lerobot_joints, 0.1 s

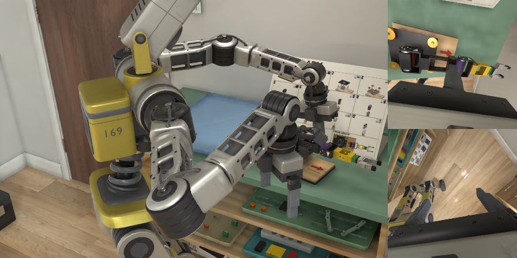R joints 97 110 -74 134 -75 108 -154, 219 -409 249, 0 0 -100, 0 -100 0, 110. L joints 92 -1 -104 51 -77 71 80, 556 -48 127, 8 -16 -98, 47 -86 18, 0. Torso joints 414. Base. Camera -205 -1179 876, 27 84 -46, 94 -33 -6
{"right_j1.pos": 97.3, "right_j2.pos": 110.1, "right_j3.pos": -73.7, "right_j4.pos": 133.6, "right_j5.pos": -75.4, "right_j6.pos": 108.4, "right_j7.pos": -154.5, "right_grip.pos": 100, "left_j1.pos": 92.4, "left_j2.pos": -1.3, "left_j3.pos": -103.9, "left_j4.pos": 51.5, "left_j5.pos": -77.3, "left_j6.pos": 70.6, "left_j7.pos": 79.6, "left_grip.pos": 0, "t1.pos": 413.7, "forward.pos": 0.0, "left.pos": 0.0, "turn_left.pos": 0.0}

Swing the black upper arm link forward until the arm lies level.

{"right_j1.pos": 97.4, "right_j2.pos": 110.1, "right_j3.pos": -73.7, "right_j4.pos": 133.6, "right_j5.pos": -75.3, "right_j6.pos": 108.4, "right_j7.pos": -154.5, "right_grip.pos": 100, "left_j1.pos": 93.3, "left_j2.pos": -1.1, "left_j3.pos": -103.5, "left_j4.pos": 51.9, "left_j5.pos": -77.0, "left_j6.pos": 71.3, "left_j7.pos": 79.8, "left_grip.pos": 0, "t1.pos": 413.6, "forward.pos": 0.0, "left.pos": 0.0, "turn_left.pos": 0.0}
